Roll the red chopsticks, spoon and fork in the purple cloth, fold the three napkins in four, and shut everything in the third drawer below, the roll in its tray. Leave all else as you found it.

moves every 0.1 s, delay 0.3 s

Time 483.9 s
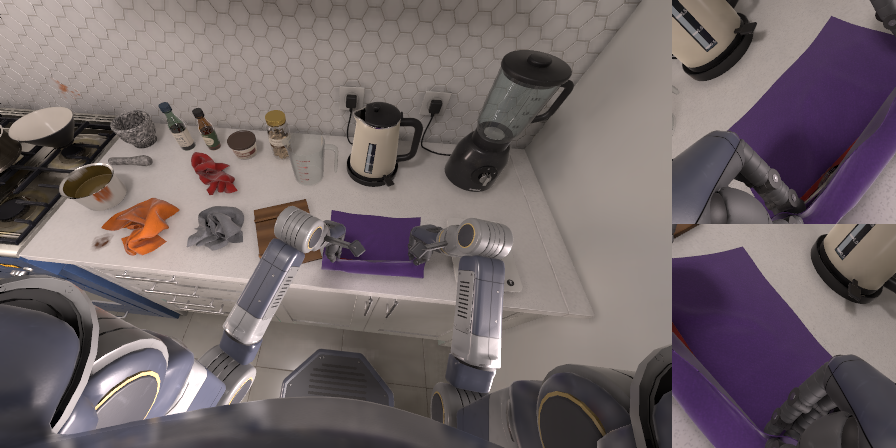C557 R550651320496598481475517595000t515538624i522549625m504548625r488547622l472549609e551629237 L497649321501598480460482410000t515463624i523453625m508453625r490457556l478458551e447629251 E506557

hold
hold
hold
R500500500499500500500 L500499500499500500500
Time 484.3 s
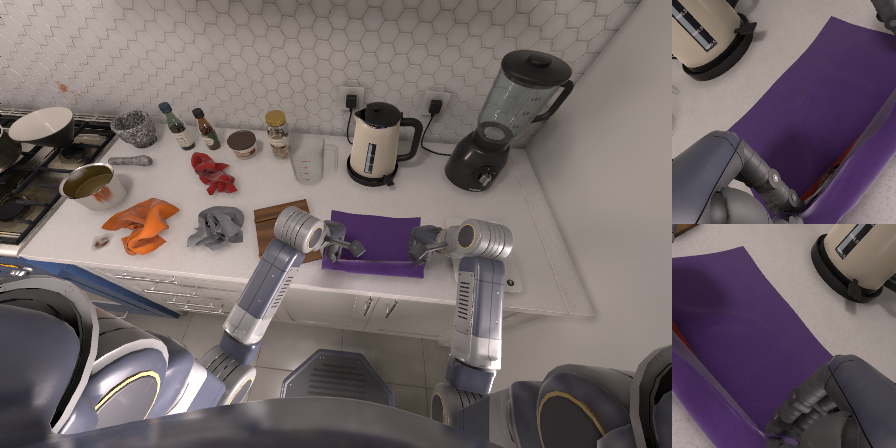C557 R550651319496598482475517595000t515538624i522549625m504548625r488547622l472549609e551629236 L497649321501598480460482410000t515463624i523453625m508453625r490457556l478458551e447629251 E506557

R500501501498500500500 L500500500498500500500
R500501502497500500500 L499500502496500501500
R500502503495500500500 L499500503495499501500
R500504505493501500500 L500501504494499502500
R500505506492501499500 L500502505493499502500
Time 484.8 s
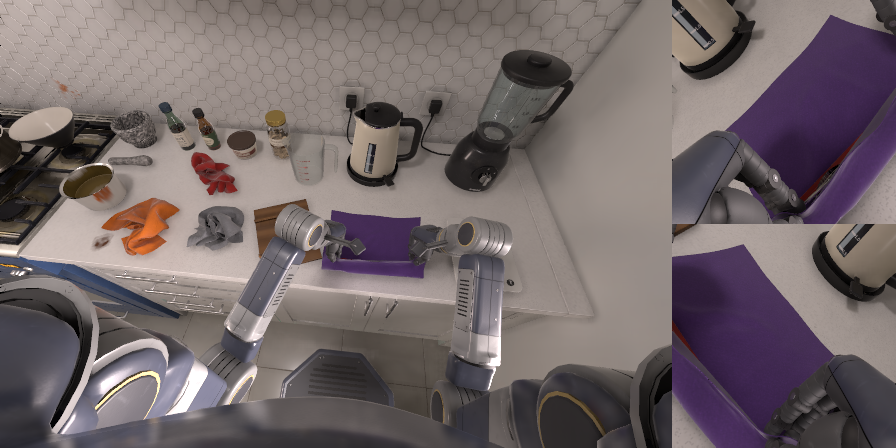C557 R550651320496598479475519595000t515538624i522549625m504548625r488547622l472549609e551629237 L497650322501598478460480410000t515463624i523453625m508453625r490457556l478458551e447629252 E506557

R500505506491500499500 L500502505492500502500
R500505505491500499500 L500502504491500502500
R500505504491501499500 L500503504491499503500
R500505504492501499500 L500504504492499503500
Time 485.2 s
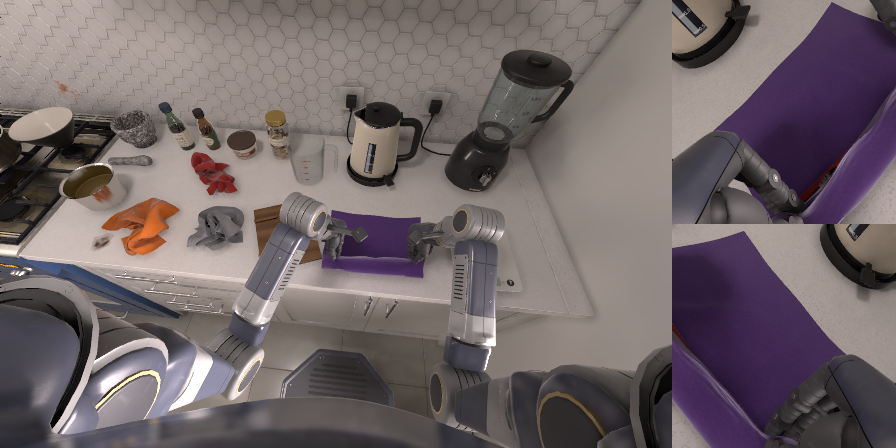C557 R550653322496595469476529593000t515538624i522549625m504548625r488547622l472549609e552629244 L497650323499595468462470412000t515463624i523453625m508453625r490457556l478458551e450629258 E506557

R500505503493500499500 L500503503493500502500
R500504502494500499500 L500502502494500501500
R500503501496500499500 L499502501496500501500
R500502500498500500500 L499501501498500501500
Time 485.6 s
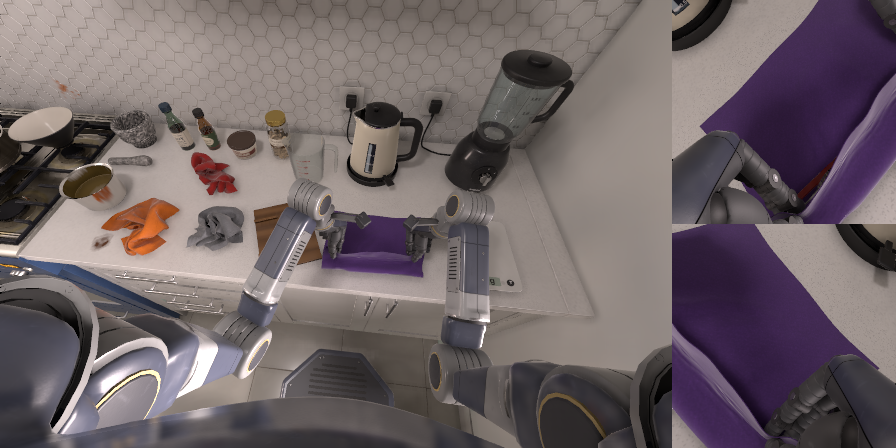C557 R551655323497590457477542588000t515538624i522549625m504548625r488547622l472549609e553628252 L497652325495590457464458417000t515463624i523453625m508453625r490457556l478458551e453627265 E506557

R499501499499500500500
hold
R500499499
hold
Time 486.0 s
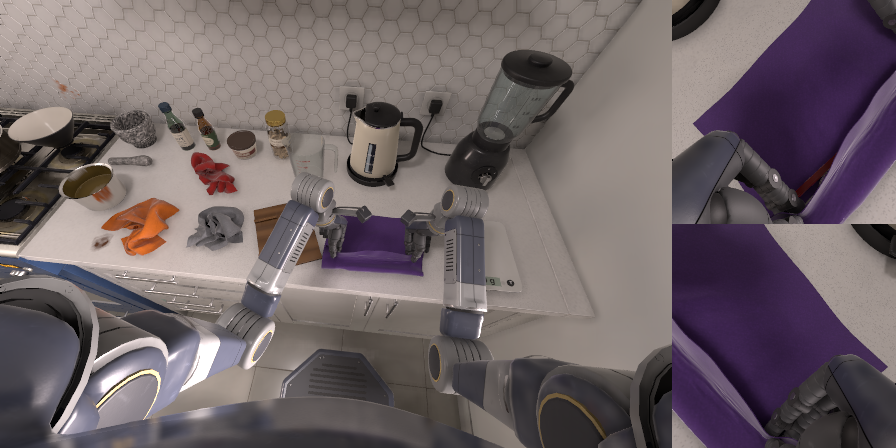C557 R551657324498587452478547586000t515538624i522549625m504548625r488547622l472549609e553627256 L497652326494587452465453419000t515463624i523453625m508453625r490457556l478458551e454626268 E506557

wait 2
Rt500505499i499496499m500499499r500501500l500501500
R500499500t500503500i499500500m500503500r500504500l500504500
Rt500500501i499505500m500507500r500508500l501506500
Ri499508500m500508500r500508500l500508500
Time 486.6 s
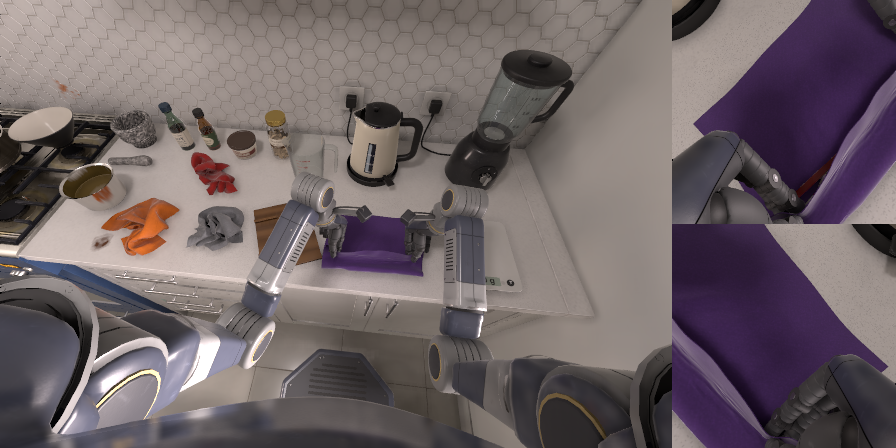C557 R551656324498587452478547586000t515538624i522549625m504548625r488547622l472549609e553627256 L497652326494587452465453419000t515463624i523453625m508453625r490457556l478458551e454626269 E506557

Ri500509500r500506500
Ri500507499l500504500
Ri500502500
hold
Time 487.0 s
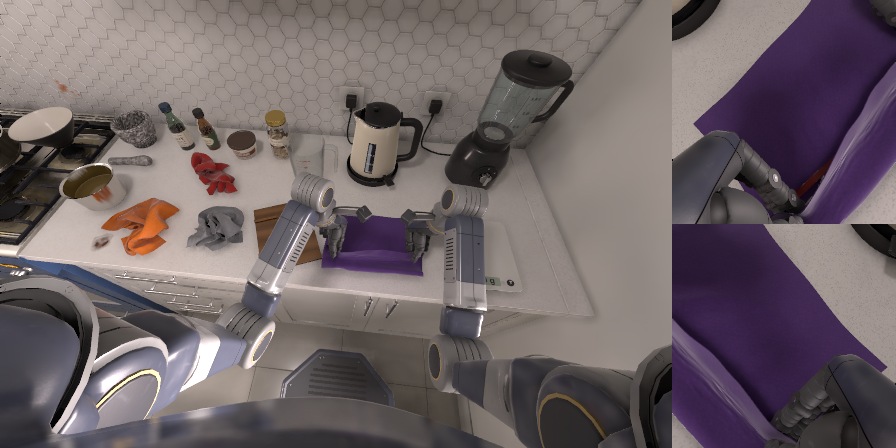C557 R551656324498587452478547586001t515537625i521552626m504554625r488554622l473555609e553627256 L497652326494587452465453419000t515463624i523453625m508453625r490457556l478458551e454626269 E506557

Rt500497500i500501500m500502500r500502500l500503500
R499499500i500501500
R499499501t500496500i500503500m500504500r500504500l500504500
hold
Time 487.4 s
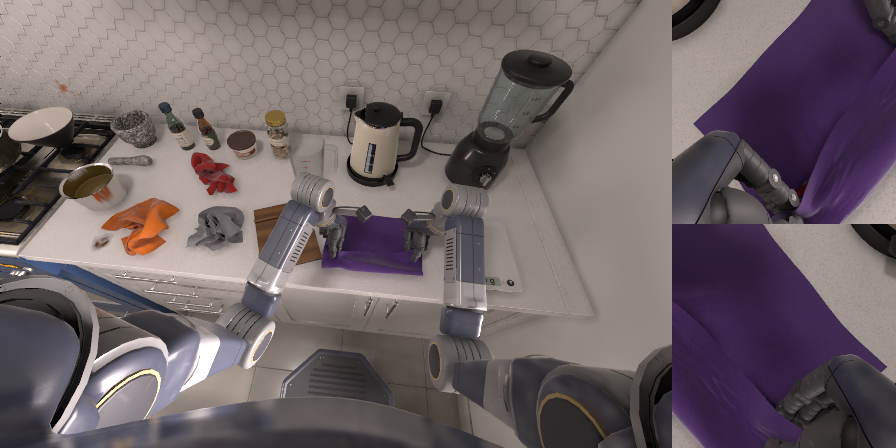C557 R551656324498587452478547586004t515538625i521557626m504557625r488557622l472559609e553627256 L497652326494587452465453419000t515463624i523453625m508453625r490457556l478458551e454626269 E506557

R500499501t500496500i500504500m500504500r500504500l500504500
R500499501
R500499501t500496500i500504500m500504500r500504500l500504500
hold
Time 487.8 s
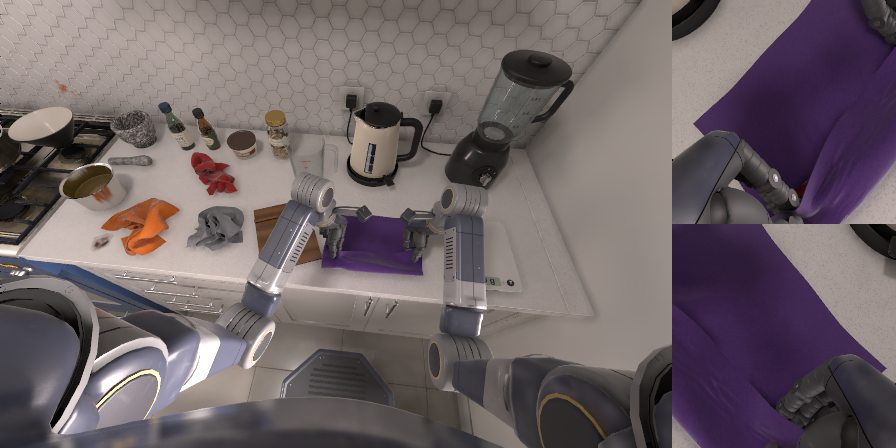C557 R551656325498587452478547586011t515534625i521560625m504560625r488561622l472563609e553627257 L497652326494587452465453419000t515463624i523453625m508453625r490457556l478458551e454626269 E506557

R500499501t500496500i500504500m500504500r500504500l500504500
R500498501501500500500
R500497502502500500500t500496500i500504500m500504500r500504500l500504500
R500496503503500500500
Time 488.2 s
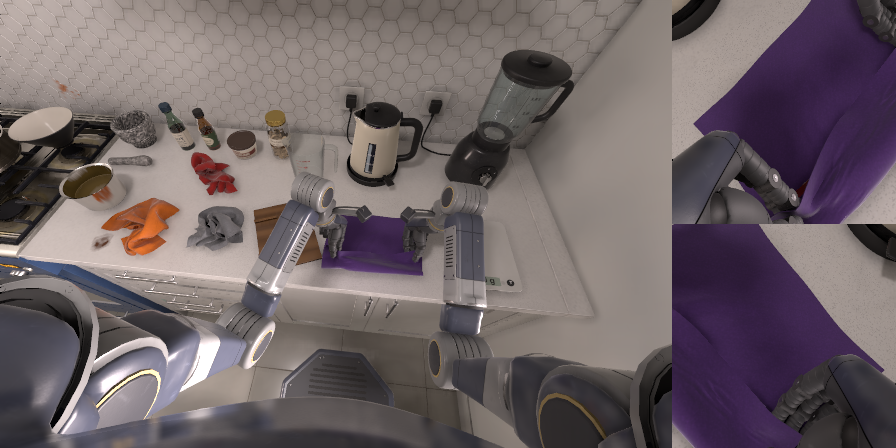C557 R551656325498587452478547586020t515530625i521564625m504565625r488565622l472567609e553627257 L497652326494587452465453419000t515463624i523453625m508453625r490457556l478458551e454626269 E506557

R500495505504499500500t500496500i500504500m500504500r500504500l500504500
R500494506506499500500
R500493506506500499500t500495500i500504500m500504500r500504500l500504500
R500493505506500499500
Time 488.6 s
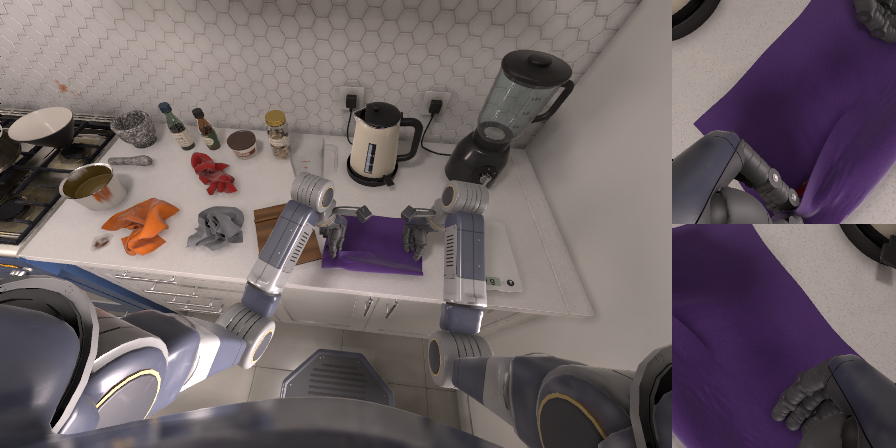C557 R551655327498589454478545587028t515526625i521568625m504569625r487569622l472571609e553627258 L497652326494587452465453419000t515463624i523453625m508453625r490457556l478458551e454626269 E506557

R499494505506499500500i500503500r500503500l500503500
R499495505505499500500m501501500
R500495504504499500500
R500496503503500500500
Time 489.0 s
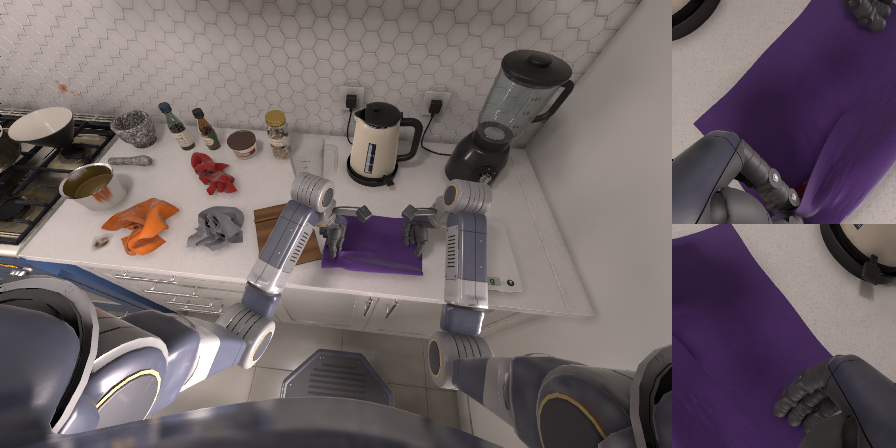C557 R551653330499592461477537590037t515521625i521573625m503573625r487573622l472575609e553627257 L497652326494587452465453419000t515463624i523453625m508453625r490457556l478458551e454626269 E506557

R500498501502500500500
hold
hold
hold
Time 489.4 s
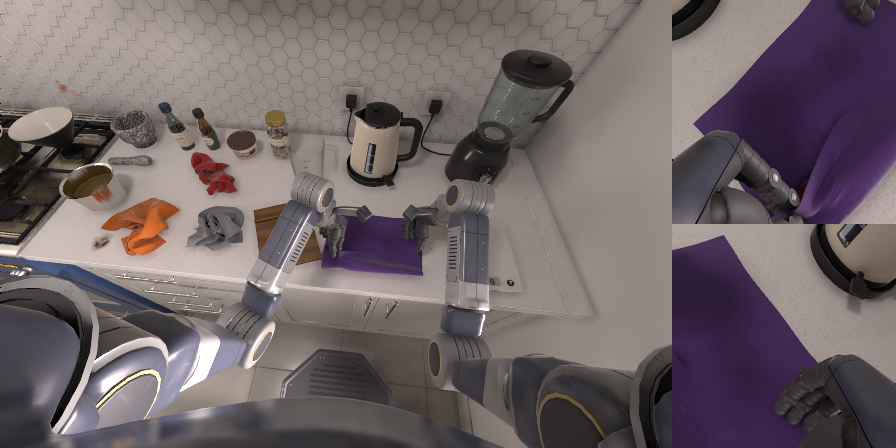C557 R551651332499594467476532592039t514520625i521574625m504574625r487575622l472577609e553627257 L497652326494587452465453419000t515463624i523453625m508453625r490457556l478458551e454626269 E506557

hold
R499499499
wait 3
Rt501498500i500501500m500501500r500501500l500501500 Lt501485495i499504498m498506496r500500501
R500499500501500500500t501497500i500502500m500502500r500502500l500502500 Lt501491498i500499500m499500499r500501502l500501501
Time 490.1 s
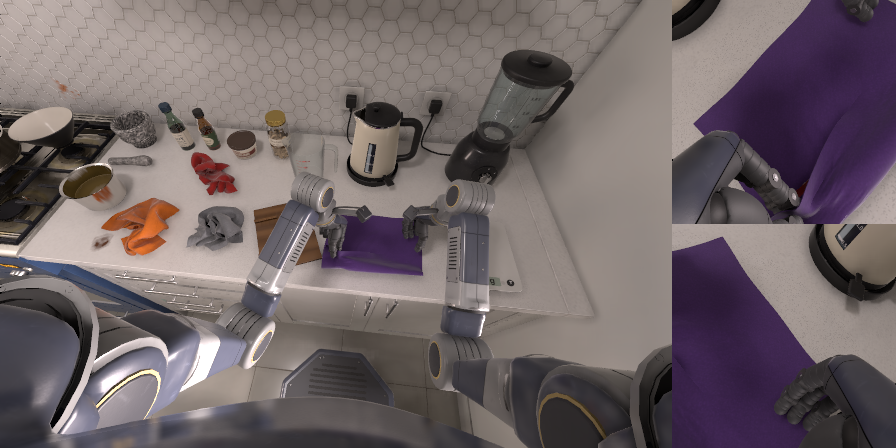C557 R551651333499595468476531592039t514520625i521574625m504574625r487575622l472577609e553627257 L497652326494587452465453419000t515463624i523453625m508453625r490457556l478458551e454626269 E506557

R500499502502501500500t500498500 L500500500t500499500i501489502m499492500r500502505l500501504
R500499502503501500500t500498500i500502500m500502500r500502500l500502500 L500499501i500492501r500502508l501502505
R500499503503501500500 Lt500506500i500485501m499487500
R500499503503501499500t500498500i500502500m500502500r500502500l500502500 L499499501t500502500i500493499m499495500r500501505
R500500503503500499500 Lt500507500i501491498m500493500r500500502l500500502
R500500503503500500500t500498500i500502500m500502500r500502500l500502500 L500499501t500503500i501497499m500498500
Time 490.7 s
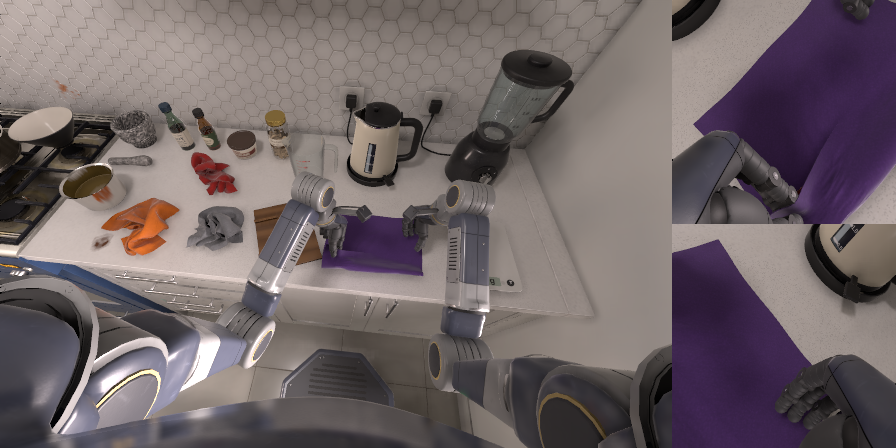C557 R551651334499596470477529593044t515518625i521576625m504576625r487577622l472579609e553627256 L497652326494587452465453419000t515462624i523449626m507447625r490459561l478460555e454626269 E506557

R500500502503501500500 L500499501t500506500i500495500m500495500r500500501l500500502
R500499503503501500500t500498500m500502500 L500499501i500497500m500496500
R500499503503501500500i500501500 L500499501t500505500i500495500m500495500l500500501
R500499504503501499500t500498500i500501500r500501500l501501500 L500498502501500500500l500500501
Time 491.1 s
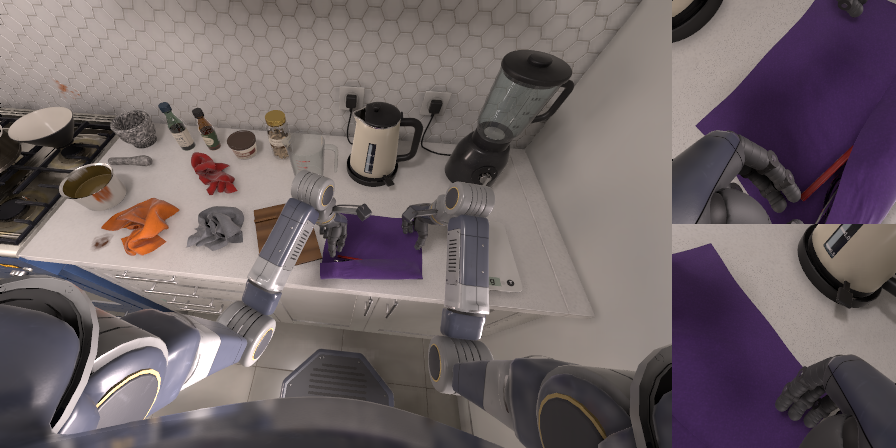C557 R551651336499597475478525594047t515516625i521578625m504578625r487579622l472581609e553627255 L497652327494587452465453419014t515468624i524438625m506439625r490460566l478460557e455626270 E506557

R500500504504501499500t500499500i500501500 L500497504503500499500t500504500i500496500m500496500
R500500505504502500500t500499500i500501500m500501500r500502500l500501500 L500495506505499499500t500504500i500496500m500496500
R501500506504502500500i500501500l500501500 L500495506506499499500t500504500i500496500m500496500
R501500506505502500500t500499500i500502500m500501500l500501500 L501495506506500499500t500504500i500496500m500496500
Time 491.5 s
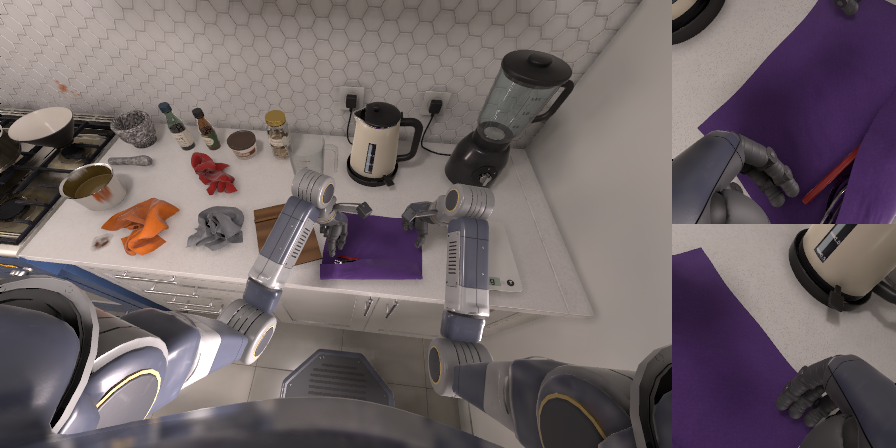C557 R551651338499598479479521596051t515514625i521580625m504580625r487580622l472582609e553627255 L498652328494588452465453419024t515473624i524433625m506433625r490460566l478460559e455625270 E506557

R501500506505502500500t500499500 L501495507506500499500t500504500i500496500m500496500
R501499506505502499500i500501500 L501495507506499500500t500504500i500496500m500496500
R501500506505502499500 L501496508506499500500t500504500
R500500505504502500500 L502497509507500499500t500504500i500497500m500497500
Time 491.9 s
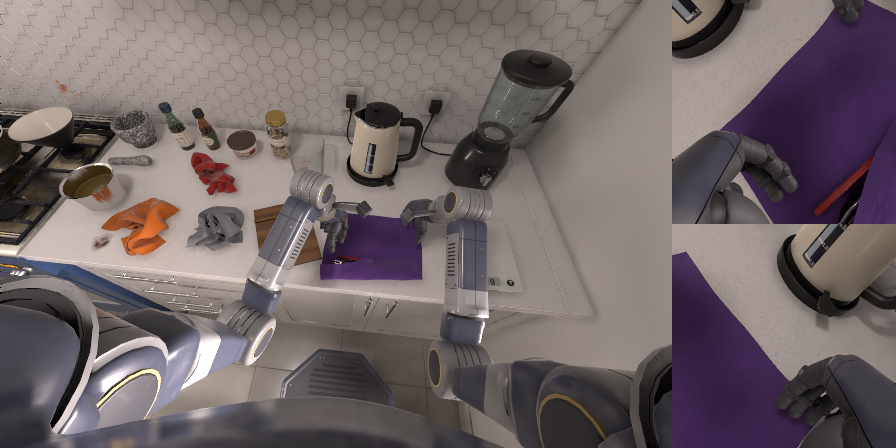C557 R552651341499599485482515597053t515513625i521581625m504581625r487582622l472584609e553628253 L498650331496591459465460415034t515477624i524429625m506429625r490460566l478460559e455626270 E506557

R500501505503502500500 L502499511508499499500i500497500m500497500
R500501504503501500500 L502502514509499499500t500504500i500496500m500496500
R500502503503501500500 L503504516509499499500
R500501503503501499500 L503505517510499499500t500504500i500497500m500497500
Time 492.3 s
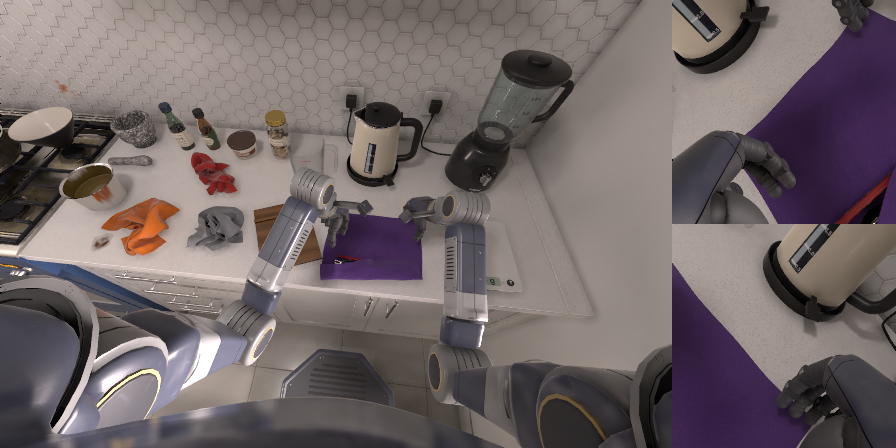C557 R552651344499600492485508599054t515512625i521582625m504581625r487582622l473584609e552628252 L499648336497595468465469412043t515482624i524424625m506424625r490460566l478460559e454626270 E506557

R500501503502501499500 L504506517511499499500
R500502503502501500500 L503506516511498499500i500498500m500498500
R500502503502501500500 L503506515510498499500t501501500
R500502502502501500500 L503506514509499500500
